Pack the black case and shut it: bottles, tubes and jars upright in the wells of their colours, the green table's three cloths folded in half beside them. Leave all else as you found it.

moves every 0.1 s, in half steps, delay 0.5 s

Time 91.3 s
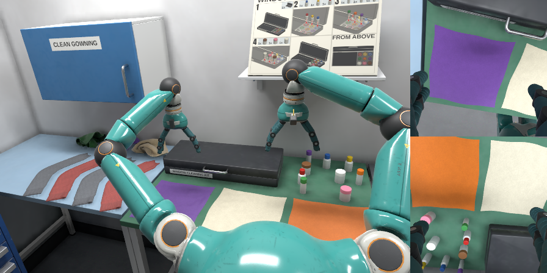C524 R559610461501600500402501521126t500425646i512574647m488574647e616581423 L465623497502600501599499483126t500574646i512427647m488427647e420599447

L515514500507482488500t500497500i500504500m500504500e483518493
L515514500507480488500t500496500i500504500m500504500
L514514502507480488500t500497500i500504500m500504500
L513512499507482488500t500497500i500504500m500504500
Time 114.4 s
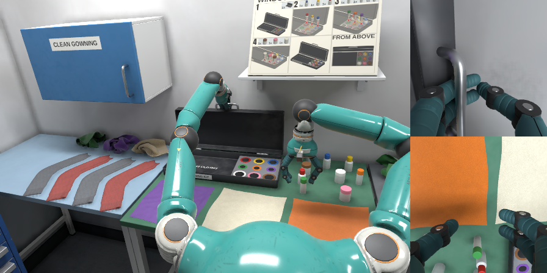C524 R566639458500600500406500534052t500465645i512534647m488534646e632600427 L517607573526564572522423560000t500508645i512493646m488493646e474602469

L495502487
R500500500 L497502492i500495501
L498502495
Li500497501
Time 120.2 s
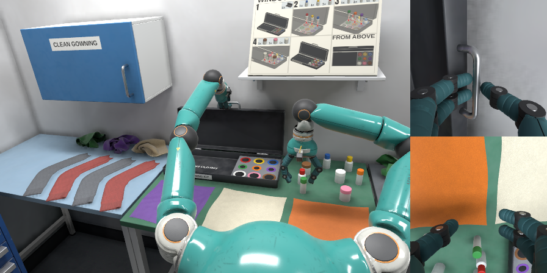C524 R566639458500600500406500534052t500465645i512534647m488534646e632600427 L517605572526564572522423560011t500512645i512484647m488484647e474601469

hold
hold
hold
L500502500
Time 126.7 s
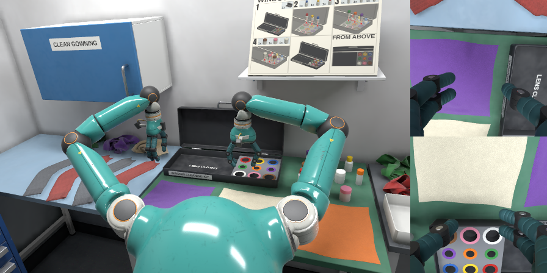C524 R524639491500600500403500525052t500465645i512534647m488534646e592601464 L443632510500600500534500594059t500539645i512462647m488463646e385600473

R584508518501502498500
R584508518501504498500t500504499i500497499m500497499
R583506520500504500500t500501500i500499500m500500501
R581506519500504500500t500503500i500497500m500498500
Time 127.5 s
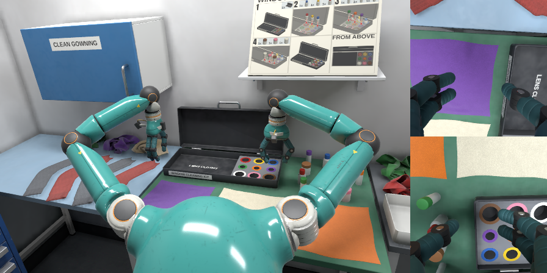C524 R557642498500600500405500530049t500467645i512532647m488532646e610608450 L443631510500600500534500594059t500539645i512462647m488463646e384600473

R577504535t500501500m500499500
R574506540
R573506544
R572504546m500499500
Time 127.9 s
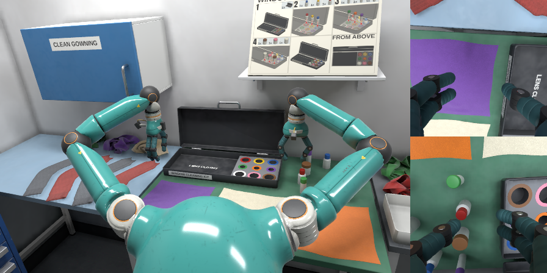C524 R576643503499600500405500532046t500468646i512530647m488531647e616611445 L443631510500600500534500594059t500539645i512462647m488463646e384600473

R569504547t500501500
R568506549i500499500m500499500
R567508548
R556512541
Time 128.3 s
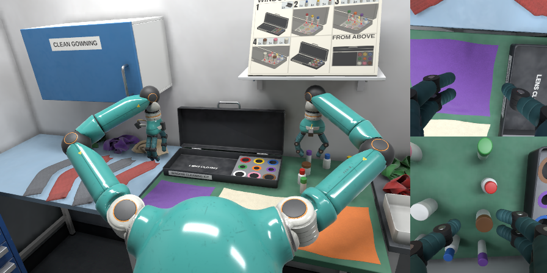C524 R593644511500600500406500533045t500468646i512530647m488531647e616613444 L443631510500600500534500594059t500539645i512462647m488463646e385600473

R541514531
R521514518e488498512
R506514507501502498500
R500508500
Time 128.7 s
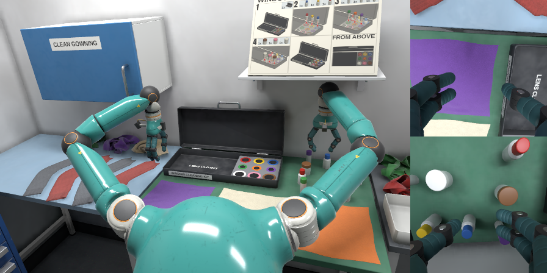C524 R611646522499600500406500533044t500469646i512530647m488530647e611614453 L443631510499600500534500594059t500539645i512462647m488463646e385600473

hold
hold
hold
R497504501t500501500i500499500m500499500
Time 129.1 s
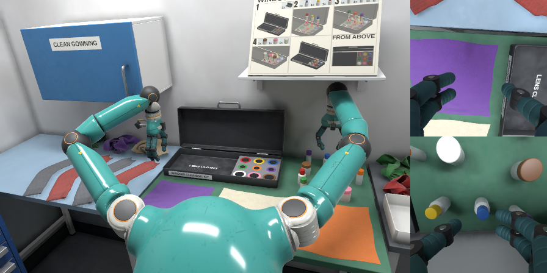C524 R618648528500600500406500533043t500469646i512530647m488530647e607614457 L443631510499600500534500594059t500539645i512462647m488463646e385600473

R497510501t500503500i500497500m500497500
R496518500t500505498m500496499
R495522502t500504500i500497500m500497500
R495526502t500505499i500497499m500497499
R497526501t500509498i500493498m500493498
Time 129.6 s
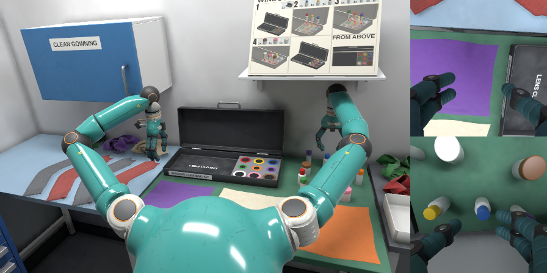C524 R618649528500600500406500534043t500469646i512530647m488530647e608614457 L443631510500600500534500594059t500539645i512462647m488463646e385600473

R498520499t500502500i500498500m500498500
R500514500t500505499i500495500m500495500
R500508500t500498501i500501501m500502501
R500506500t500497501i500500501m500500501
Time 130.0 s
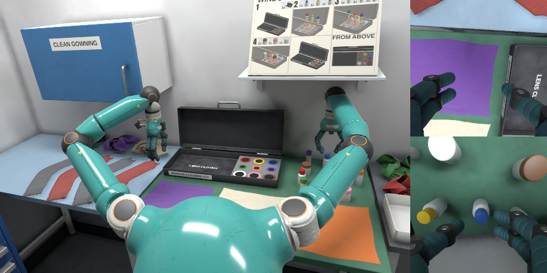C524 R617653528500600500406500534036t500473645i512527647m488527646e609616456 L443631510500600500534500594059t500539645i512462647m488463646e384600473

hold
hold
hold
Rt500504500i500495500m500495500
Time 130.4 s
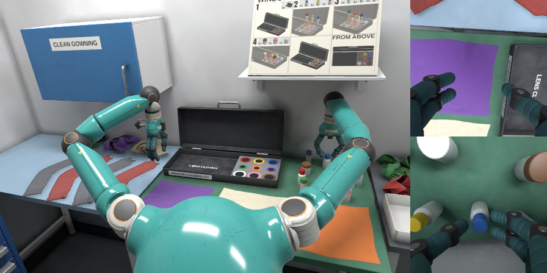C524 R617658528500600500406500534027t500479644i512523646m488523646e610618456 L443631510500600500534500594059t500539645i512462647m488463646e384600473

hold
Rt500505500i500494500m500494500
Rt500504500i500494500m500494500
Rt500504500i500494500m500494500
Rt500504500i500494500m500494500
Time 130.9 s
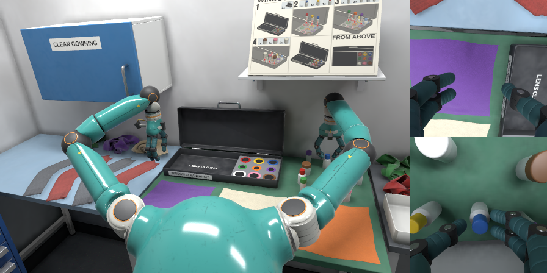C524 R617658528500600500406500534030t500476645i512523647m488523647e611618455 L443631510500600500534500594059t500539645i512462647m488463646e384600473

Rt500504501i500494500m500494500
Rt500501500i500499499m500498499
Rt500504498i500497498m500496498
Rt500508496i500495497m500494497
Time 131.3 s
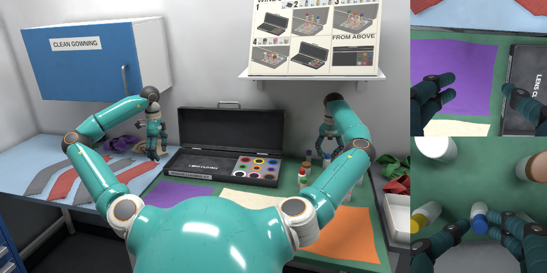C524 R617658528500600500406500534018t500481645i512517647m488517647e611618455 L443631510500600500534500594059t500539645i512462647m488463646e384600473

Rt500509496i500494498m500493497
Ri500494498
Rm500493497
Rt500508497
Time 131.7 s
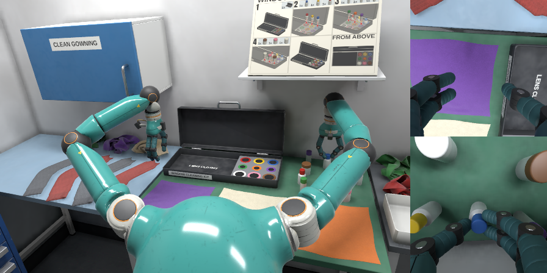C524 R617658528500600500406500534013t500483646i512513647m488513647e611618455 L443631510500600500534500594059t500539645i512462647m488463646e384600473

hold
hold
R500490500
R500476500
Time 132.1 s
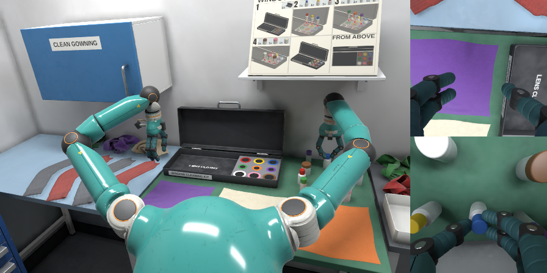C524 R617658528500600500406500534011t500484645i512512646m488513647e611618455 L443631510500600500534500594059t500539645i512462647m488463646e384600473

R497454501
R493440501
R471448501
R449464502
R438480504e492486499
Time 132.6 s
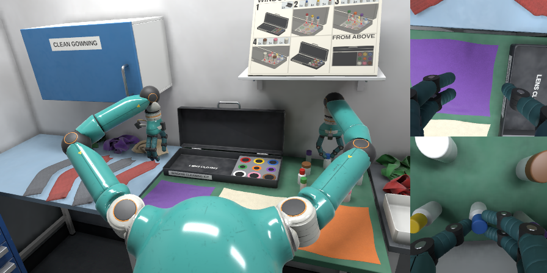C524 R617658528500600500406500534011t500484645i512512646m488513647e610618456 L443631510500600500534500594059t500539645i512462647m488463646e384600473

R431492503
R429498503
R429498503
R429498503
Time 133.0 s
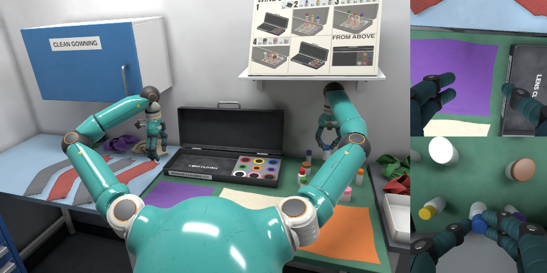C524 R612646528500600500406500534011t500484645i512512646m488513647e606613458 L443631510499600500534500594059t500539645i512462647m488463646e384600473

R429500505
R429500505
R430500507e480496517
R432500512499500502500e472490521
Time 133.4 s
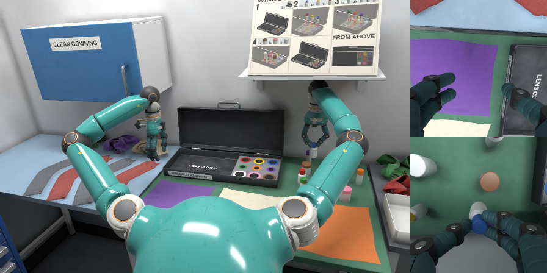C524 R597644529501600500406501534011t500484645i512512646m488513647e605612459 L443631510499600500534500594059t500539645i512462647m488463646e385600473

R431500519
R432502523
R436504523
R456516516
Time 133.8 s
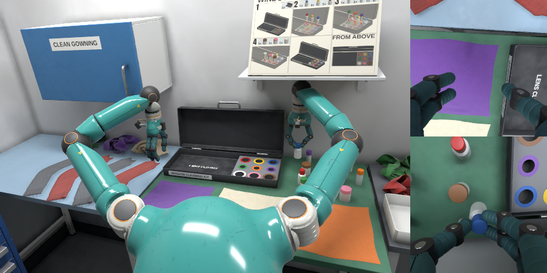C524 R583644530501600500406501534011t500484645i512512646m488513647e602612462 L443631510499600500534500594059t500539645i512462647m488463646e385600473

R476526510
R492526503
R498516499
R500506500
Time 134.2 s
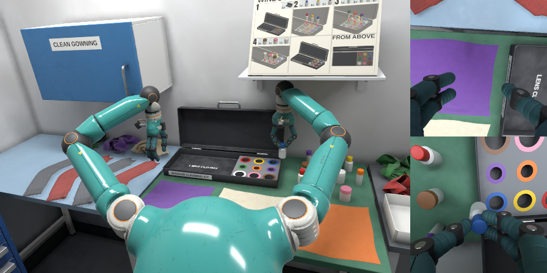C524 R568644533500600500406500534011t500484645i512512646m488513647e595611468 L443631510500600500534500594059t500539645i512462647m488463646e385600473

hold
hold
R500502500
R498504499
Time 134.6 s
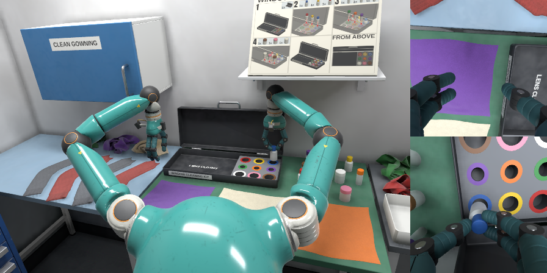C524 R561649536500600500406500534011t500484645i512512646m488513647e592613471 L443631510500600500534500594059t500539645i512462647m488463646e385600473

R497508501
R497512501
R498514499
R500514500
R500512500
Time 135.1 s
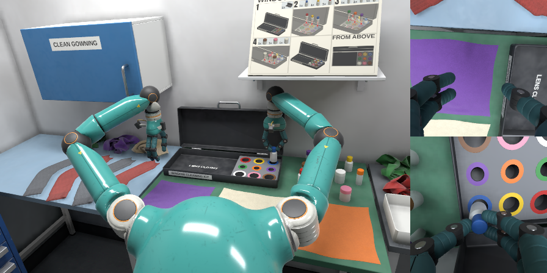C524 R561650536500600500406500534011t500484645i512512646m488513647e592613470 L443631510500600500534500594059t500539645i512462647m488463646e385600473

R500512500
R500514500
R500514500
R500512500
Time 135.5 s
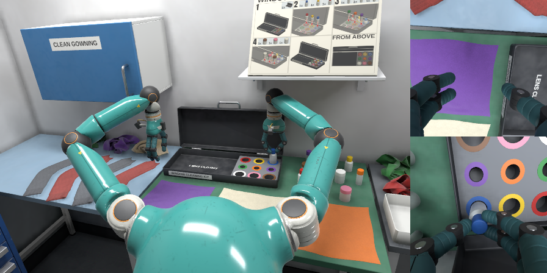C524 R561652536500600500406500534011t500484645i512512646m488513647e592614471 L443631510500600500534500594059t500539645i512462647m488463646e385600473

R500508500
R500504500
R500502500
R500502500
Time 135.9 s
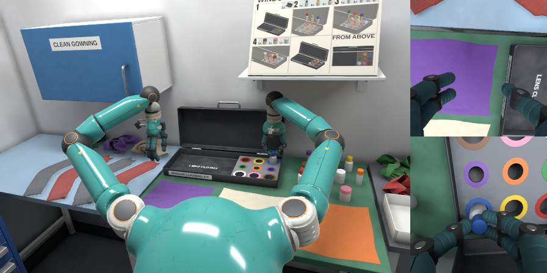C524 R561655536500600500406500534011t500484645i512512646m488513647e593616471 L443631510500600500534500594059t500539645i512462647m488463646e385600473

hold
hold
Rt500504499i500497499m500496499
Rt500501500i500500501m500500501
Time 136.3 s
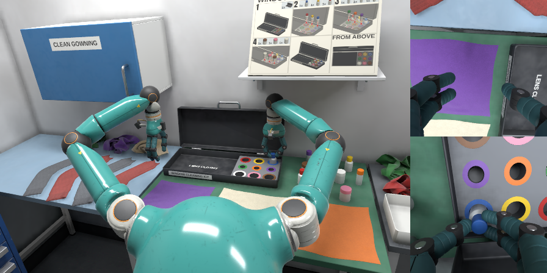C524 R561657536500600500406500534011t500484645i512512646m488513647e594617470 L443631510500600500534500594059t500539645i512462647m488463646e385600473

Rt500498500i500502500m500502500
Rt500497500i500503500m500503500
Rt500496499i500504499m500504499
Rt500493500i500510500m500509500
Rt500495500i500508500
Rm500505500
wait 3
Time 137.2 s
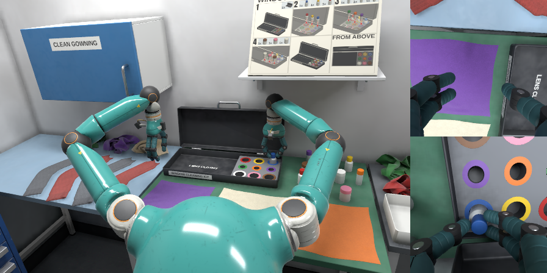C524 R561657536500600500406500534019t500480645i512516646m488516647e594617470 L443631510500600500534500594059t500539645i512462647m488463646e385600473

hold
R500490500
R501474498t500499500i500501500m500501500
R508454497e493472495
R518442493t500497500i500503500m500503500
R542454483i500503500
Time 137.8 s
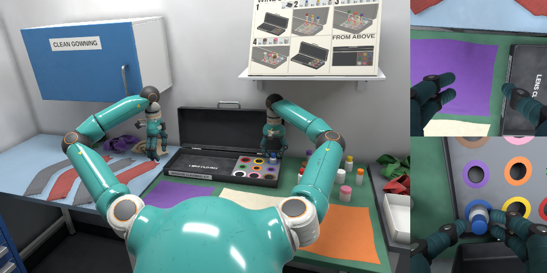C524 R561657536500600500406500534030t500476645i512523647m488523647e594617470 L443631510500600500534500594059t500539645i512462647m488463646e385600473

R565480475t500496500i500504500m500504500
R574492475
R576496476
R576500480
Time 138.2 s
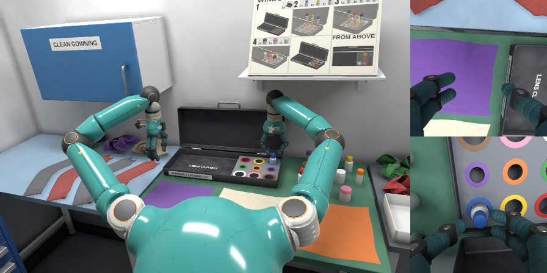C524 R561652535500600500406500534031t500475645i512523647m488523647e593614470 L443631510500600500534500594059t500539645i512462647m488463646e385600473

R577502483
R576502484e526496470
R577504487
R577502487
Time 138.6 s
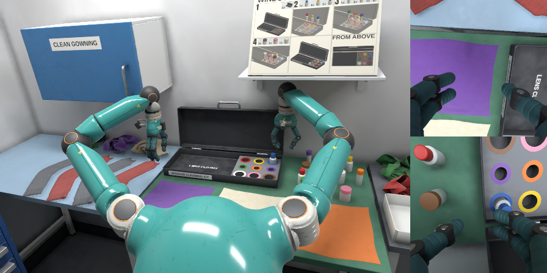C524 R574645531500600500406500534038t500472645i512527647m488527647e599612465 L443632510499600500534500594059t500539645i512462647m488463646e384600473

R578504485
R578504485
R575502486
R577502487501500498500
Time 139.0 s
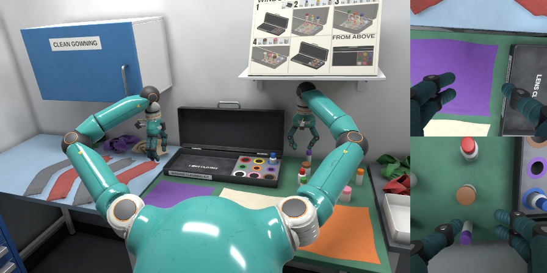C524 R591645527500600500406500534040t500471645i512528647m488528647e606612458 L443632510500600500534500594059t500539645i512462647m488463646e384600473

R577504487
R577504487
R575502488
R563506490
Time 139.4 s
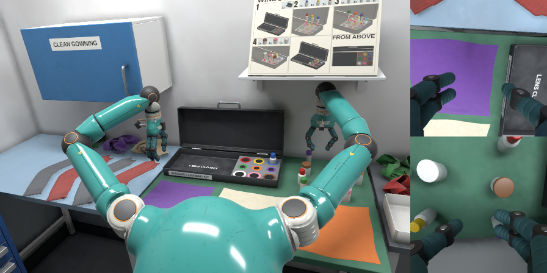C524 R608646524499600500406500534040t500471645i512528647m488528647e610613453 L443631510500600500534500594059t500539645i512462647m488463646e384600473

R547508492
R526512496
R507514499
hold
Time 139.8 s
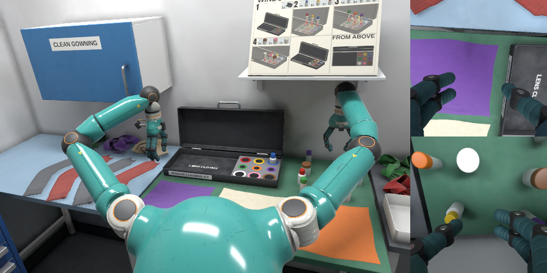C524 R627647521500600500406500534040t500471645i512528647m488528647e612614452 L443631510500600500534500594059t500539645i512462647m488463646e384600473

R500502500
hold
hold
R499504502
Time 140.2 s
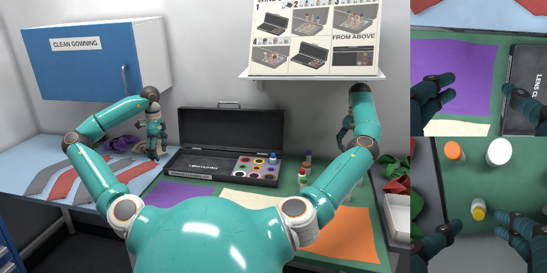C524 R636648519500600500406500534040t500471645i512528647m488528647e611615453 L443631510500600500534500594059t500539645i512462647m488463646e384600473

R499508502m500499500
R502516501t500503499i500497499m500497499e504498495
R502524501t500503500i500497500m500497500
R502524501t500502500i500498500m500498500
R502524501t500505499i500496499m500496499
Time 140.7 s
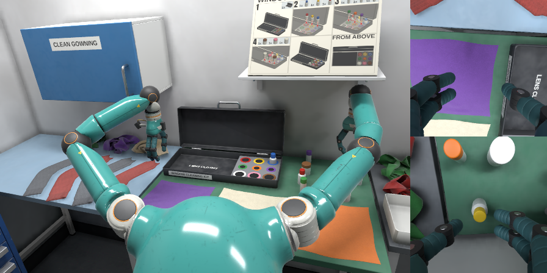C524 R636650519500600500406500534040t500471645i512528647m488528647e612615452 L443631510500600500534500594059t500539645i512462647m488463646e385600473

R499520502t500500501i500499500m500499500
R499514502t500503500i500497500m500497500
R500508500t500501501i500499501m500499501
R501506498t500502500i500499500m500498500
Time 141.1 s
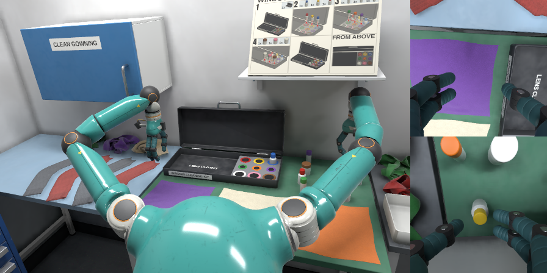C524 R636653520500600500406500534036t500473645i512526646m488526646e613616451 L443631510500600500534500594059t500539645i512462647m488463646e385600473

Rt500499500m500500501
Rt500499500m500501500
Rt500500501m500501500
Rt500501500
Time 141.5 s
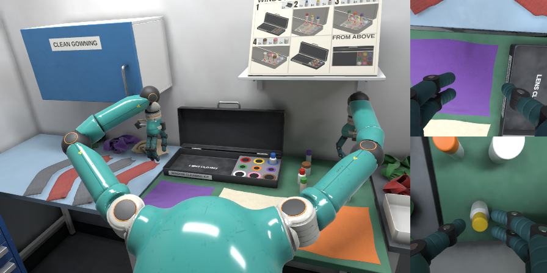C524 R636657520500600500406500534032t500475645i512524646m488524646e614618451 L443631510500600500534500594059t500539645i512462647m488463646e384600473

Rt500504500i500497500m500495500
Rt500506500i500496501
Rm500495500
Rt500505500i500495500m500494500
Rt500506500i500494500m500495500
Rt500506500i500494500m500494500
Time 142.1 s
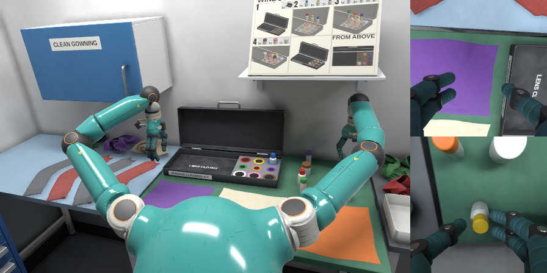C524 R636658520500600500406500534030t500476646i512522646m488523647e614618450 L443631510500600500534500594059t500539645i512462647m488463646e384600473

Rt500501500i500494500m500497500
Rt500502499i500498499m500498499
Rt500506497i500497498m500496498
Rt500510496i500496497m500494497
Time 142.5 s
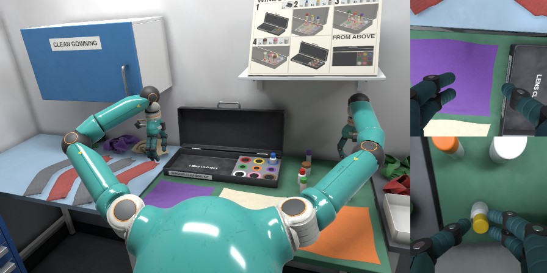C524 R636658520500600500406500534017t500483646i512518647m488516647e614618450 L443631510500600500534500594059t500539645i512462647m488463646e384600473

Rt500508497i500496498m500495498
hold
Ri500495499m500494498
hold
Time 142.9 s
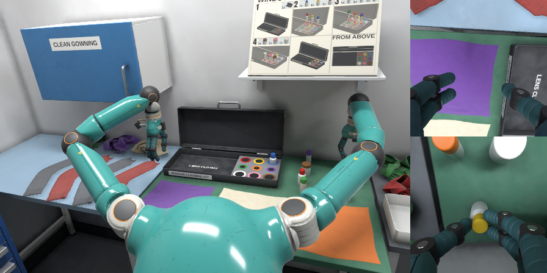C524 R636658520500600500406500534013t500484646i512514647m488515647e614618450 L443631510500600500534500594059t500539645i512462647m488463646e384600473

hold
R500490500
R500476500
R497456501
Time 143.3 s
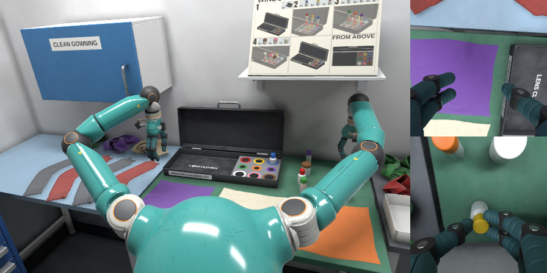C524 R636658520500600500406500534012t500486645i512514646m488515647e614618450 L443631510500600500534500594059t500539645i512462647m488463646e384600473

R492442499
R469450496
R449466492
R437482489
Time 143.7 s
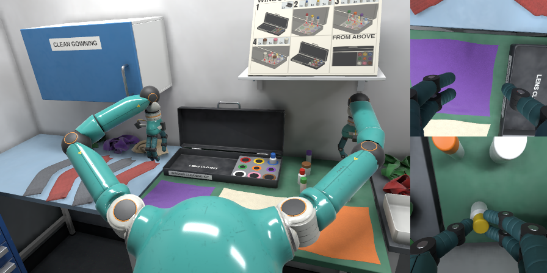C524 R636657520500600500406500534012t500486645i512514647m488515647e614618450 L443631510500600500534500594059t500539645i512462647m488463646e385600473

R431494488
R432500486
R431498488e509494480
R429498487t500508497i500494498m500493498
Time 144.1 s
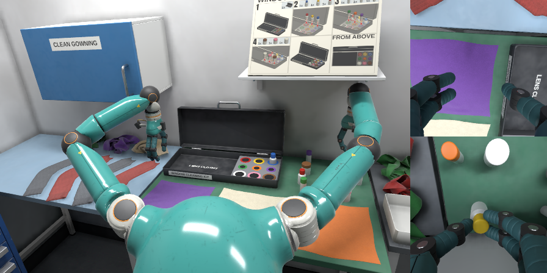C524 R632646519500600500406500534012t500486645i512514647m488515647e613613451 L443631510500600500534500594059t500539645i512462647m488463646e385600473

R429498487
R431498488
R430498490
R431498495
